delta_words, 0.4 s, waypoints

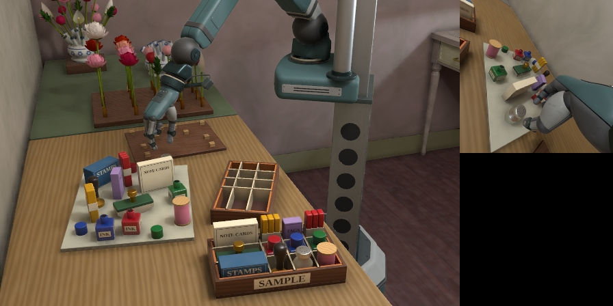R -186 535 1172, 0 100 0, -68 0 -73, 21, tips 14 21 124, 15 72 125, 6 44 74. Base. Camera 637, -1 44 90, 100 2 0

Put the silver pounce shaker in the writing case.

R right 7 down 27 near 8 ccw 1 open 1t500500500i500500500m500500501 B500500500
